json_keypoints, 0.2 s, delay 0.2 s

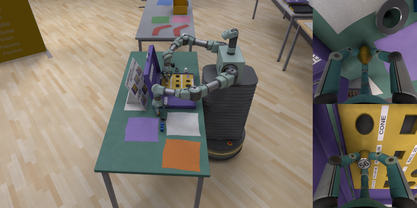R 552 -63 57, 0 0 -100, -86 51 0, 26, tips 0 -22 146, 18 9 146, -18 10 146. L 611 378 28, 0 0 -100, 0 100 0, 32, tips 0 24 147, 21 -12 146, -21 -12 146. Base. Camera 485 1786 1354, 7 -75 -66, -100 -7 -4
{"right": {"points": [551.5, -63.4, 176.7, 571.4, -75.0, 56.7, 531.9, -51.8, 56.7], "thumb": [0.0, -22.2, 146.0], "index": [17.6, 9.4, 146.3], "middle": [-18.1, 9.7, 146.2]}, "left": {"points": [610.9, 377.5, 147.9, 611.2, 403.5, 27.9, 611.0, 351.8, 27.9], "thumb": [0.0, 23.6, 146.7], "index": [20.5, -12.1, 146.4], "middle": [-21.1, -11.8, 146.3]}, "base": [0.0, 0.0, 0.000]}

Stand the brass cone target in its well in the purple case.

{"right": {"points": [551.8, -63.7, 176.4, 573.2, -76.1, 56.4, 530.5, -51.0, 56.4], "thumb": [0.0, -25.1, 146.1], "index": [19.5, 10.9, 146.4], "middle": [-19.9, 11.2, 146.3]}, "left": {"points": [611.0, 377.6, 148.1, 611.2, 396.3, 28.1, 611.1, 359.1, 28.1], "thumb": [0.0, 5.8, 139.0], "index": [1.5, 0.9, 135.4], "middle": [-1.9, 0.9, 135.3]}, "base": [0.1, -0.1, 0.000]}
